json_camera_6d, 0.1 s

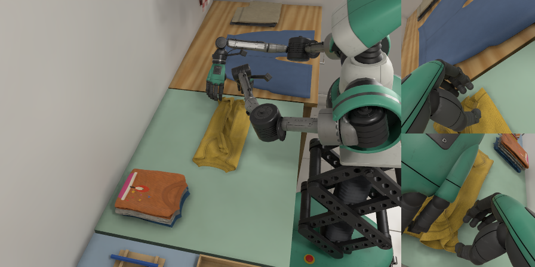R 88 -172 1653, 6 72 69, -24 68 -69, 37, tips 15 21 124, 21 72 125, 4 73 126, -13 73 122, -28 75 109. L 207 -163 1634, 6 72 69, -24 68 -69, 35, tips 15 -22 124, 21 -72 126, 4 -73 125, -13 -73 122, -27 -75 109. Base. Camera 1067, -6 -73 -68
{"right": {"position": [0.088, -0.172, 1.653], "rotation": [0.969, 0.125, -0.212, -0.240, 0.679, -0.694], "gripper": 0.037, "thumb": [0.015, 0.021, 0.124], "index": [0.021, 0.072, 0.125], "middle": [0.004, 0.073, 0.126], "ring": [-0.013, 0.073, 0.122], "little": [-0.028, 0.075, 0.109]}, "left": {"position": [0.207, -0.163, 1.634], "rotation": [0.970, 0.122, -0.212, -0.237, 0.680, -0.694], "gripper": 0.035, "thumb": [0.015, -0.022, 0.124], "index": [0.021, -0.072, 0.126], "middle": [0.004, -0.073, 0.125], "ring": [-0.013, -0.073, 0.122], "little": [-0.027, -0.075, 0.109]}, "base": [0.000, 0.000, 0.000]}

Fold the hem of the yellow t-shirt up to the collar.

{"right": {"position": [0.090, -0.171, 1.654], "rotation": [0.969, 0.126, -0.213, -0.241, 0.678, -0.694], "gripper": 0.037, "thumb": [0.015, 0.020, 0.124], "index": [0.021, 0.072, 0.125], "middle": [0.004, 0.073, 0.126], "ring": [-0.013, 0.073, 0.122], "little": [-0.027, 0.075, 0.109]}, "left": {"position": [0.208, -0.162, 1.634], "rotation": [0.970, 0.121, -0.212, -0.236, 0.680, -0.694], "gripper": 0.035, "thumb": [0.015, -0.021, 0.125], "index": [0.022, -0.072, 0.125], "middle": [0.004, -0.072, 0.125], "ring": [-0.012, -0.073, 0.122], "little": [-0.027, -0.075, 0.109]}, "base": [0.000, 0.000, 0.000]}
